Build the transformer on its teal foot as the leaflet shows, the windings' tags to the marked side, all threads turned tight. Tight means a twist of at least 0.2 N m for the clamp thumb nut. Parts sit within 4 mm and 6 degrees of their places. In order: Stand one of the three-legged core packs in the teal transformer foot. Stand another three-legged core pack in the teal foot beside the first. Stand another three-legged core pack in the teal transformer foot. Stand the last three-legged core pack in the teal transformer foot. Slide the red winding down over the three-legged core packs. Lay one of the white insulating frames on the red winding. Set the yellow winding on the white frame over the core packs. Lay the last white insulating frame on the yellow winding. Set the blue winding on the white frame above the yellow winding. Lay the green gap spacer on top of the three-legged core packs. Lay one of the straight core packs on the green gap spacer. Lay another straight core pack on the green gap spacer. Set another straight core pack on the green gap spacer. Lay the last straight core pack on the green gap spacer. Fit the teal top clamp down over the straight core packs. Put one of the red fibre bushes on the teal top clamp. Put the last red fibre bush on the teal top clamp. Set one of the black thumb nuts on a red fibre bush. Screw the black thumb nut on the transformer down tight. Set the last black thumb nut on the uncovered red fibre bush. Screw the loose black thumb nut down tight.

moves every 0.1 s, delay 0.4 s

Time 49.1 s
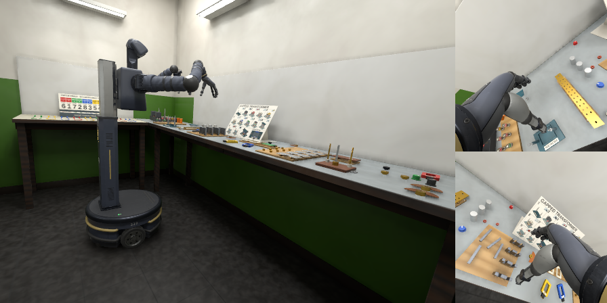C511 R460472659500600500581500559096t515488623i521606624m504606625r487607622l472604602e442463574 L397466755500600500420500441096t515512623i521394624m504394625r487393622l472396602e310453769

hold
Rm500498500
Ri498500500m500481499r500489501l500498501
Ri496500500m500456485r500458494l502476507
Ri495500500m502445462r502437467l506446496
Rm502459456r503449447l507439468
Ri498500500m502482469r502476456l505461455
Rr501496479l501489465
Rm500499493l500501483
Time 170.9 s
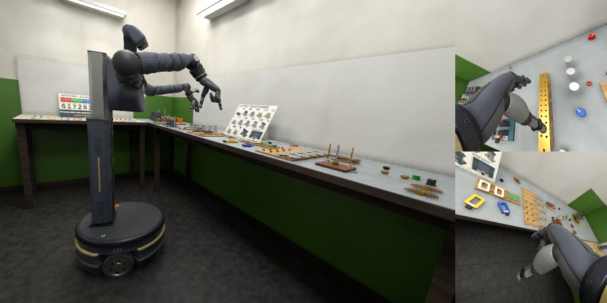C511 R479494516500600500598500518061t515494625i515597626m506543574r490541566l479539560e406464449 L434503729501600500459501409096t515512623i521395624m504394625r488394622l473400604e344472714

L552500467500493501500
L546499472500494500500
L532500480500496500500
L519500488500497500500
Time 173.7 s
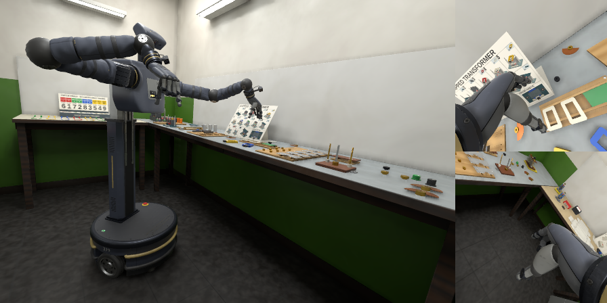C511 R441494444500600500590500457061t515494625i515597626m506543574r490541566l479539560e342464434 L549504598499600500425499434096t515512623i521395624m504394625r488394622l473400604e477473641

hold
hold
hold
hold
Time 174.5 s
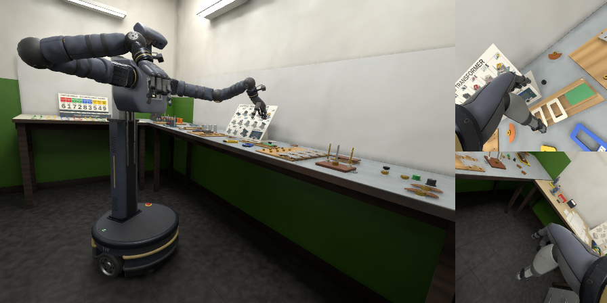C511 R438494441500600500588500453061t515494625i515597626m506543574r490541566l479539560e339464434 L551504591499600500422499437096t515512623i521395624m504394625r488394622l473400604e481473636

Lr502544449l507556459
Lr502518460l504528453
Ll501505472
Lr500500496l499498491
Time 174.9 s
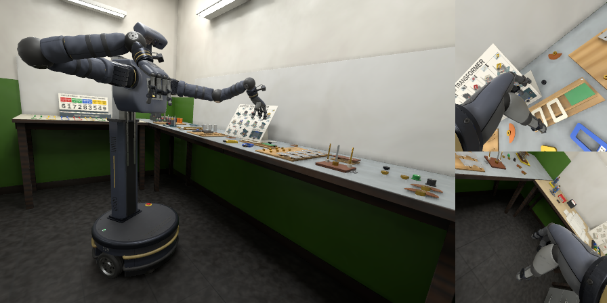C511 R438494441500600500588500453061t515494625i515597626m506543574r490541566l479539560e339464434 L551504591499600500422499437096t515512623i523395624m505394625r488443610l475433608e481473636

Lr500499496l500500496
Lt500496501i501504501m500502500l500500497
L498505499t499494501i501507501m500506500
L496512498r500500499
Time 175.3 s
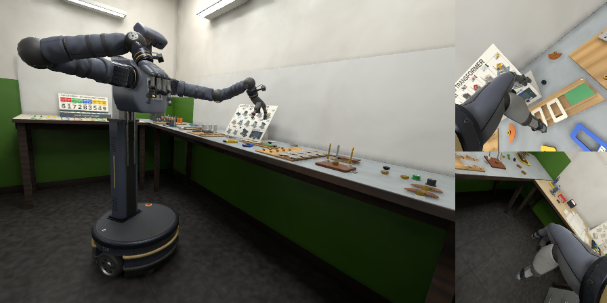C511 R438494441500600500588500453061t515494625i515597626m506543574r490541566l479539560e339464435 L551504591499600500422499437096t516512623i523394624m506394625r490460570l478461562e481473636

L496527498501500499500t500495501i500502500m500502500
L497543498t500499500m500502500
L498554499
L499555499t500501500e494523502
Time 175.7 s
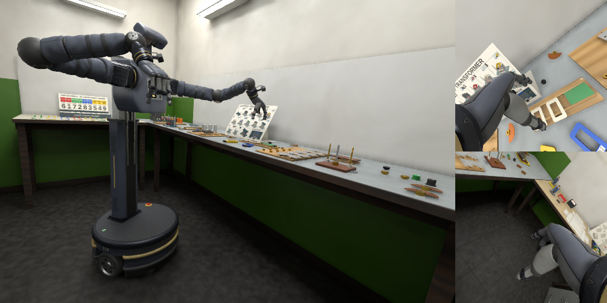C511 R438494441500600500588500453061t515494625i515597626m506543574r490541566l479539560e339464435 L550506591499600500422499437092t515507624i524401625m506399625r490460567l478461560e481475636

L500544500e496516500
L500529500
L499514500
L499505500
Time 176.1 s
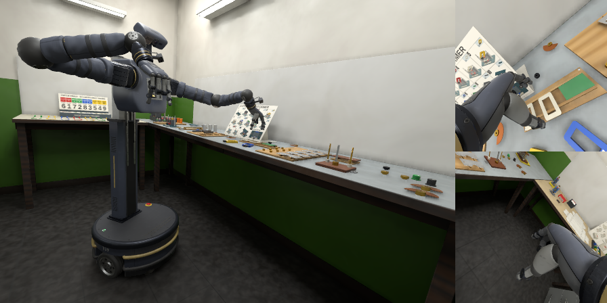C511 R438494441500600500588500453061t515494625i515597626m506543574r490541566l479539560e339464435 L550530590500600501422500437091t515506624i524400625m506400625r490460566l478461560e479484637

L500500500
hold
hold
hold
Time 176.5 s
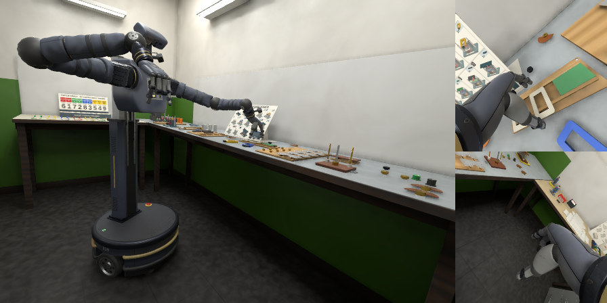C511 R438494441500600500588500453061t515494625i515597626m506543574r490541566l479539560e339464435 L549535590500600500422500437091t515506624i524400625m506400625r490460566l478461560e478487637

hold
L500507499500501499500
L501514498
L501518498
L501516499
L500511500
hold
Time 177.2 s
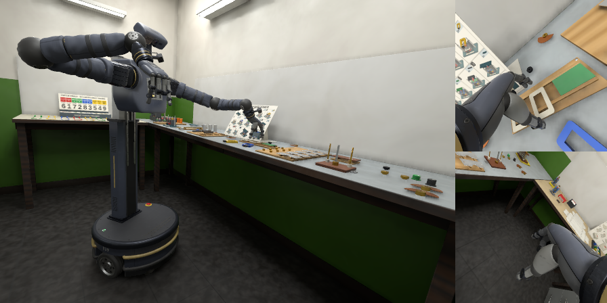C511 R438494441500600500588500453061t515494625i515597626m506543574r490541566l479539560e339464435 L550537590501600500422501438091t515506624i524400625m506401625r490460566l478461560e478489637

hold
Lt500496500i500505500m500505500
Lt500495500i500506500m500506500
Lt500495500i500505500m500506500
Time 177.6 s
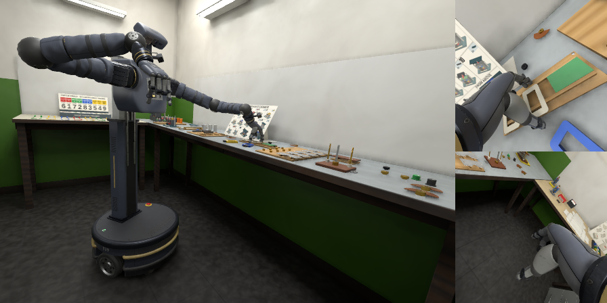C511 R438494441500600500588500453061t515494625i515597626m506543574r490541566l479539560e339464435 L550543589501600500422501438091t515506624i524400625m506401625r490460566l478461560e477491636

Lt500496500i500499500m500500501
Lt500498500i500503500m500502500
Lt500495501i499505501m500504500r500500498l500500499
Lt500490501i499508501m500507500r500500497l501500497
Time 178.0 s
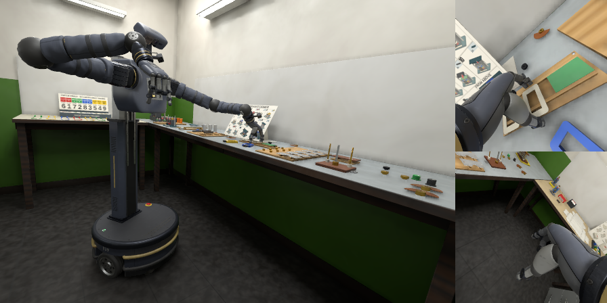C511 R438494441500600500588500453061t515494625i515597626m506543574r490541566l479539560e339464435 L550543590501600501422501438082t515501624i524404625m506404625r490460566l478461560e477491636

Lt500489501i499509501m500508500r500500497
Lt500491500i500509501m500508500r500500497l501499497
Lt500493500i500509501m500508500r500500497l501499497
Lr500500497
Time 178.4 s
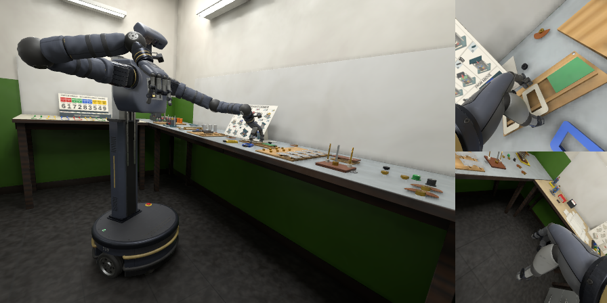C511 R438494441500600500588500453061t515494625i515597626m506543574r490541566l479539560e339464434 L550543590501600501422501438076t515495625i524405625m506404625r490460565l479461558e477491636

Lr500500497l500500498
Lr500500497l500500498
Ll500500498
Lr500499498l500499498
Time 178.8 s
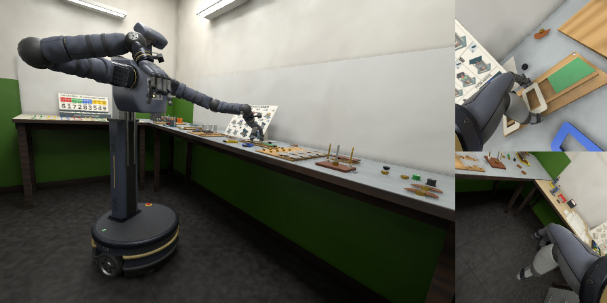C511 R438494441500600500588500453061t515494625i515597626m506543574r490541566l479539560e339464434 L550542590501600501422501438071t515492625i524406625m506406625r490460560l479460554e477491636

L498499498
L498496498
L498490498t501493500r499499499l500499499
L498479499
L499468500t501490500i499507500
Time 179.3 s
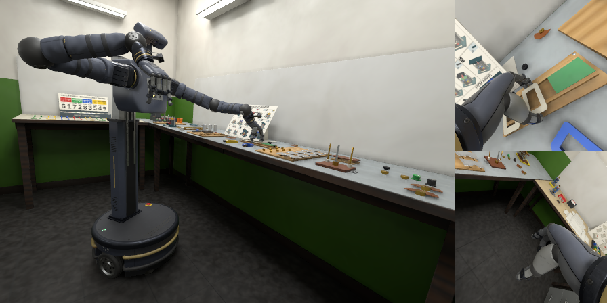C511 R438494441500600500588500453061t515494625i515597626m506543574r490541566l479539560e339464435 L550542590501600501422501438071t515492625i524406625m506406625r490459558l479459552e477491636

L501454501r500499499e505478504
L501444501
L499438505500501500500
L495440511
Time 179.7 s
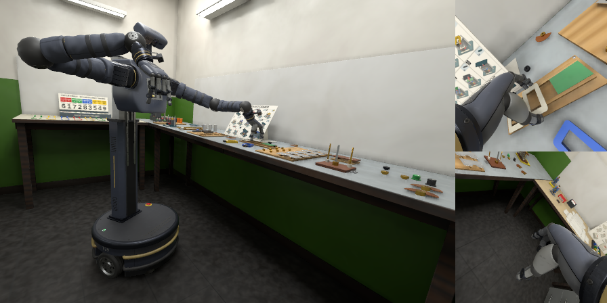C511 R438494441500600500588500453061t515494625i515597626m506543574r490541566l479539560e339464435 L550532589501600500422501438071t516494625i524408626m506408625r490458557l478458551e478488637

L488451525500502500500
L481465539500504501500e489485540
L476480552500505501500e480492553
L473490558500506501500e472497558
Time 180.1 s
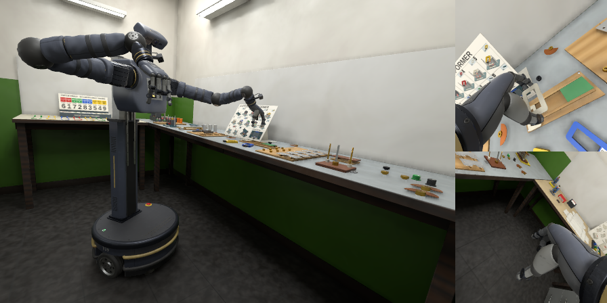C511 R438494441500600500588500453061t515494625i515597626m506543574r490541566l479539560e339464435 L549509592501600500421501439071t516494625i524408625m506408625r490458556l478458551e480477639

L472498559500506501500e464498560
L472499558500505500500
L472500558500505500500
L472500559500506501500
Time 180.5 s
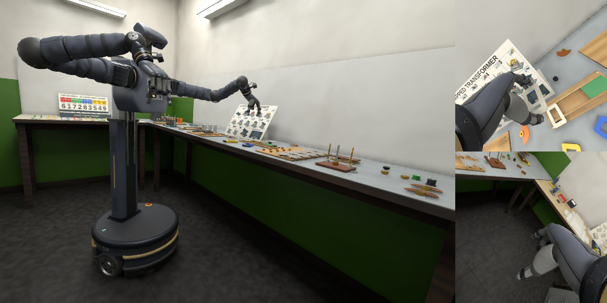C511 R438494441500600500588500453061t515494625i515597626m506543574r490541566l479539560e339464434 L540499612501600500417501444071t516494625i524408625m506408625r490458556l478458551e472473660

L472500559500506501500
L472500559500505501500
L472500559500505501500
L472499559500506500500
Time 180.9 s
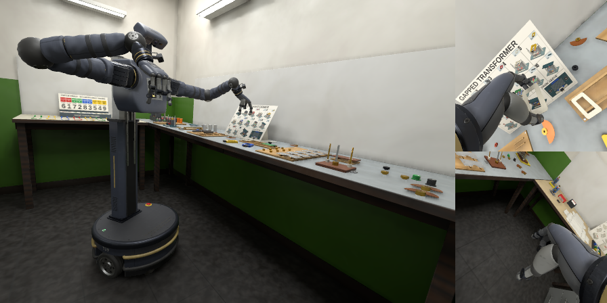C511 R438494441500600500588500453061t515494625i515597626m506543574r490541566l479539560e339464435 L528499637501600500412501452071t516494625i524408625m506408625r490458556l478458551e453471683

L472499559499506500500
L472500559499505500500t500490500i500505501m500504500r500499499e442481512
L472500559500505500500
L472500559500505500500
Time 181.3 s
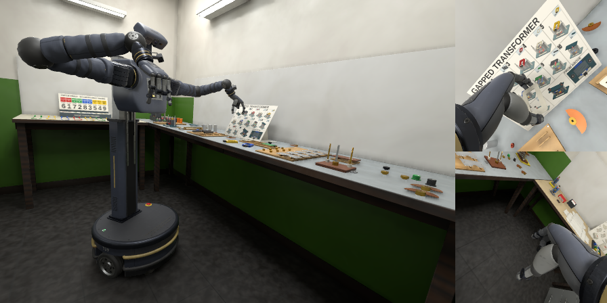C511 R438494441500600500588500453061t515494625i515597626m506543574r490541566l479539560e339464435 L516499662500600500409500459071t516494625i524408625m506408625r490458556l478458551e427462698

L472500559500506501500
L472500558500506501500t500489500i500507500m500506500
L472500558500505500500e469502498
L472500559500505500500e474507498
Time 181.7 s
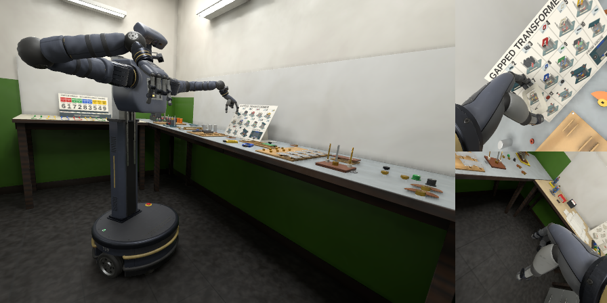C511 R438494441500600500588500453061t515494625i515597626m506543574r490541566l479539560e339464435 L505499688500600500406500467071t516494625i524408626m506408626r490457556l478458551e403454702

L472501559501506500500e483509499
L472502557501506501500
L475504551501505501500
L480507542501504500500
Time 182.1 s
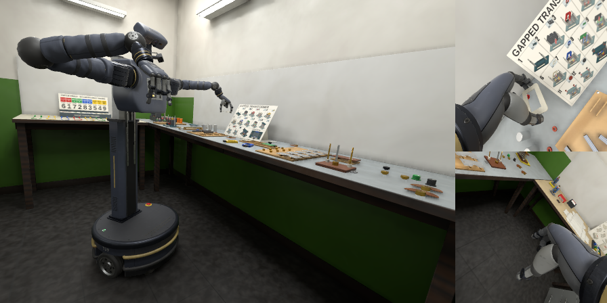C511 R438494441500600500588500453061t515494625i515597626m506543574r490541566l479539560e339464435 L491499716500600499403500475071t515494625i524409626m506408626r490457556l478458551e390454701

L487510526500503500500
L494511513i499505500m500505499
L498507504
hold
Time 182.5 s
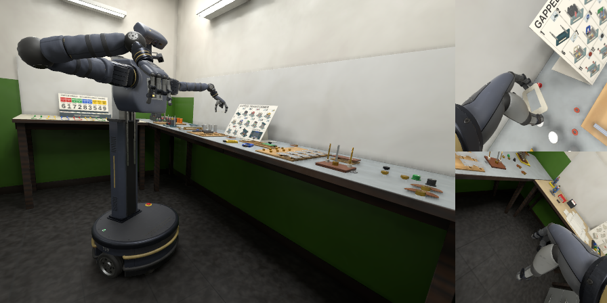C511 R438494441500600500588500453061t515494625i515597626m506543574r490541566l479539560e339464435 L482501737500600499402500482071t515494625i524409626m506408626r490457556l478458551e386458701

L500500499501500500500t500492500m500504500
Lt500493500
Lt500494500i500504501m500503500
Lt500494500
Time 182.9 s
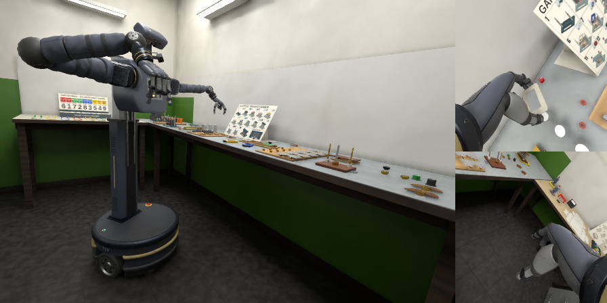C511 R438494441500600500588500453061t515494625i515597626m506543574r490541566l479539560e339464435 L481504738499600499401499483071t515494625i524408625m506408625r490457556l478458551e386460701

Lt500495500i500503500m500502500 B500500507
Lt500491500i500504500m500503500 B500500518
L499500501t501488500i499505500m500504500 B500500533
R501500501 Lt501491500i499504500 B500500545
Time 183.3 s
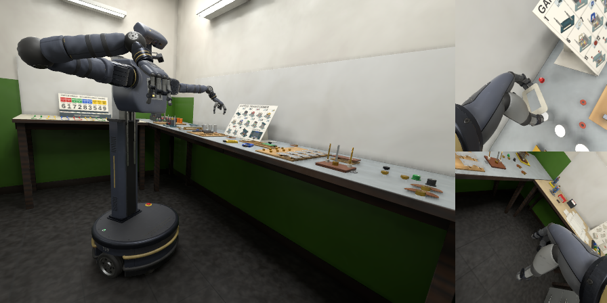C511 R438494441500600500588500453061t515494625i515597626m506543574r490541566l479539560e339464435 L481504738499600500401499483072t515495625i524408626m506408625r490457556l478458551e386460701

L499500502t501493500 B500500556
R501500501 L499500501t500496500i500504500m500503500r500500501 B500500564
Lt500497500i500503500m500502500r500501502l500500502 B500500571
L499500500t500498500r500501503l501501503 B500500575
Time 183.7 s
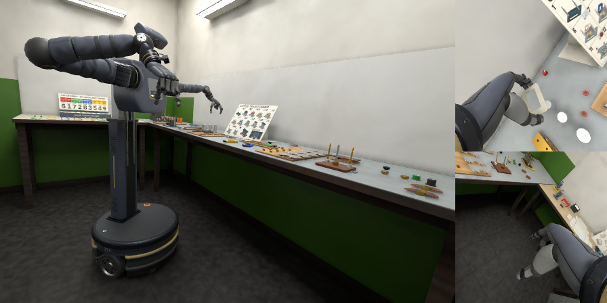C511 R449494448501600500592500461061t515494625i515597626m506543574r490541566l479539560e351464433 L466504748499600500403499475071t515494625i523408625m506408625r490457556l478458551e375459702

Lt500499500i500502500r500501503 B500500576
R500499501 L499500500m500501500r500501503l501501503 B500500576
Lt500499500r500501503 B500500573
R500500500 Lr500501503l500501503 B500500568
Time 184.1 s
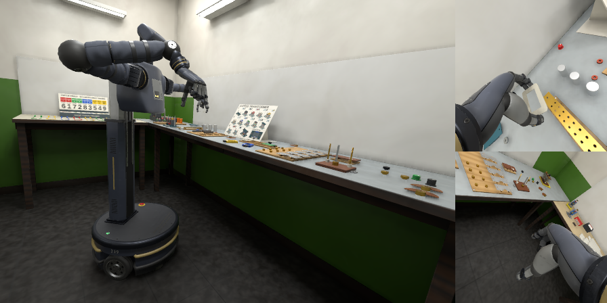C511 R473494468500600500598500481061t515494625i515597626m506543574r490541566l479539560e380464433 L428504765499600500411499455073t515496625i524409625m506408625r490458558l478459552e348460702

Lt500499500i500501500 B500500559
Lr500500502 B500500550
R500500499 L501499500l500500501 B500500538
R500500498 L502499500t500499500 B500500526
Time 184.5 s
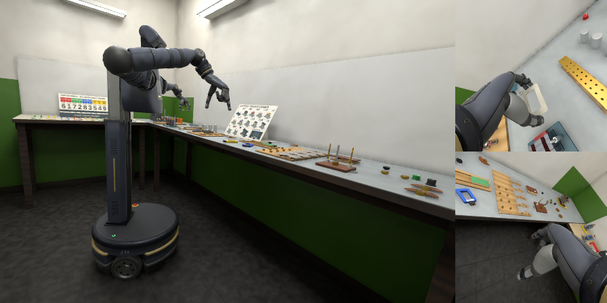C511 R493494494500600500600500502061t515494625i515597626m506543574r490541566l479539560e411464440 L384504774500600499422499437073t515497624i524409625m506409625r490459562l479460556e321460695

Lr500500501 B500500512
R499500498 L502500499
Ll501500501
hold
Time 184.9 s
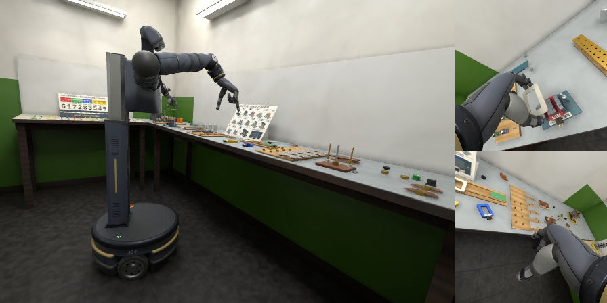C511 R502494510500600500599500514061t515494625i515597626m506543574r490541566l479539560e426464446 L360504775500600499431499428074t515497624i524409625m506409625r490459563l478460557e306460689

hold
L503504500501500499500
L506511499501501499500
L506524499501501499500
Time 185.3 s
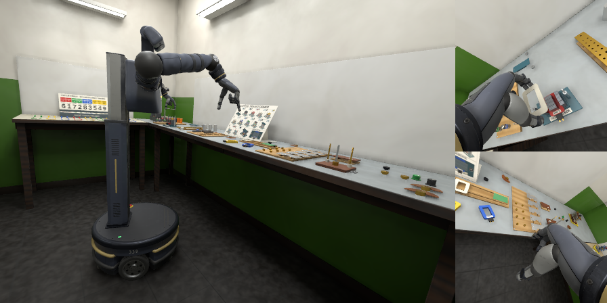C511 R502494510500600500599500515061t515494625i515597626m506543574r490541566l479539560e426464446 L360504775500600499431499428074t515498624i524409625m506409625r490459564l479460558e306460689

L505537499
L503544499501500499500
L501542499
L500531500
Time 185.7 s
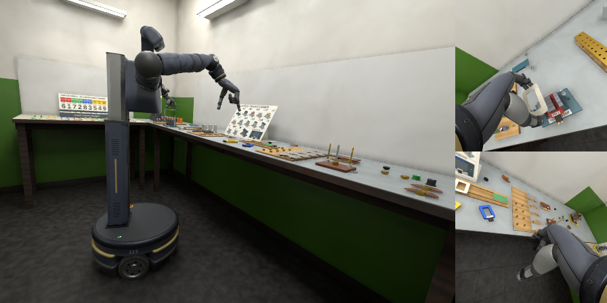C511 R502494510500600500599500515061t515494625i515597626m506543574r490541566l479539560e426464446 L361509775501600501430501428074t515498624i524409625m506409625r490459564l479460558e306461689

L500519500
L500509499
hold
hold
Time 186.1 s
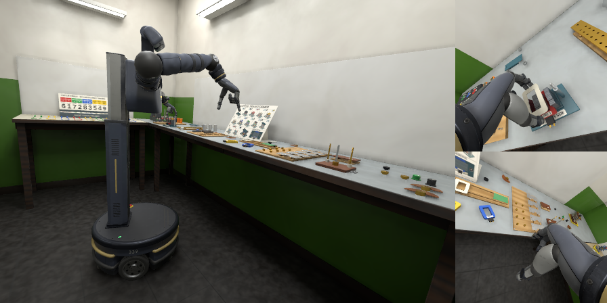C511 R502494510500600500599500515061t515494625i515597626m506543574r490541566l479539560e426464446 L362526774502600501430502428074t515498624i524409625m506409625r490459564l479460558e306465689

hold
hold
hold
hold
L501501502502501501500
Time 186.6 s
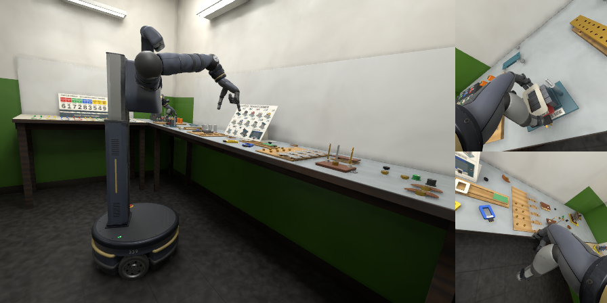C511 R502494510500600500599500515061t515494625i515597626m506543574r490541566l479539560e426464446 L362528774502600502430502428074t515498624i524409625m506409625r490459564l479460558e306466689

L502502503504502501500
L502506502503501501500
L500508501
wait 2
L500500500
hold
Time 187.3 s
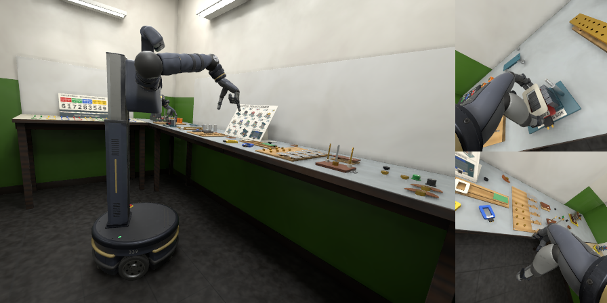C511 R502494510500600500599500515061t515494625i515597626m506543574r490541566l479539560e426464446 L363530775500600505429504429074t515498624i524409625m506409625r490459564l479460558e306466690

L500501500
L500504500
L500508500499500500500
L501510500497500501500
L501511501496500503500
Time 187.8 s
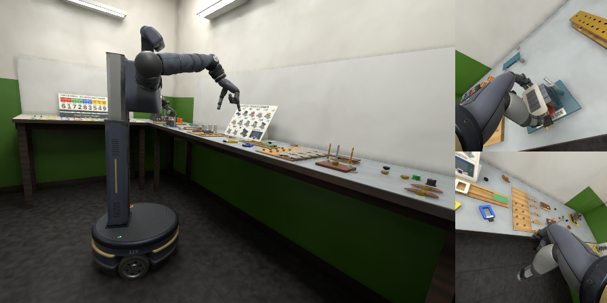C511 R502494510500600500599500515061t515494625i515597626m506543574r490541566l479539560e426464446 L363531775500600505429504429074t515498624i524409625m506409625r490459564l479460558e307467690

L501509501496500503500t500501500i500499500r500500502l500500501
L501506501497500503500t500504500i500496500m500497500
Lt500506500i500494500m500494500
Lt500506500
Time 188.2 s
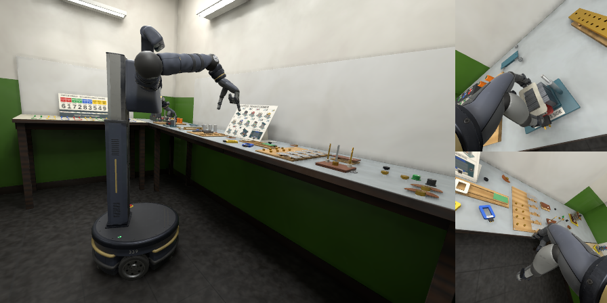C511 R502494510500600500599500515061t515494625i515597626m506543574r490541566l479539560e426464446 L363534775499600502429501429073t515497624i524410625m506409625r490459564l479460558e308467691

Lr500501500
Lt500501500
hold
hold
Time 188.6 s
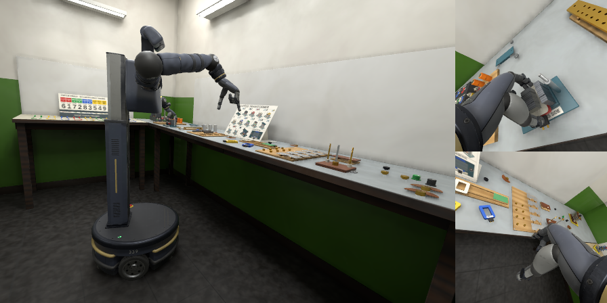C511 R502494510500600500599500515061t515494625i515597626m506543574r490541566l479539560e426464446 L363536775496600499429496429083t515502624i524404625m506404625r490459566l479460559e310467693

hold
L500493500
L500485499
L503475497
L508470492t500503500i500496500m500496500
L520473481500501500500t500509499i500491500m500490500
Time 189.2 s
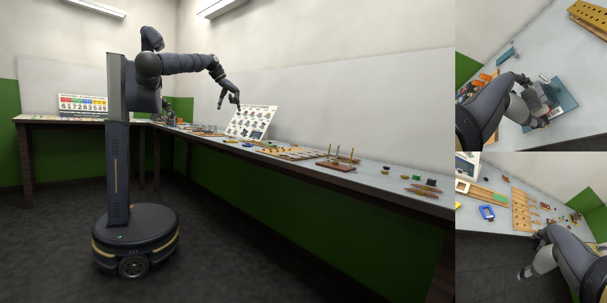C511 R502494510500600500599500515061t515494625i515597626m506543574r490541566l479539560e426464446 L363535776496600499429496429085t515503624i524404625m506403625r490460566l479460559e310466693

L531480470500503500500
L533489469i500495499e495492494
L528495473500502500500
L521499479499502499500
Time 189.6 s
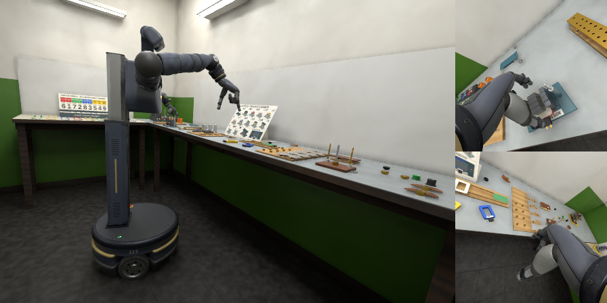C511 R502494510500600500599500515061t515494625i515597626m506543574r490541566l479539560e426464446 L367524771496600499429496430093t515507624i524399625m506399625r490460566l479460559e308462691

L518500483499502499500
L523500478500502499500
L532500469500503500500
L539500461500503500500e506499506
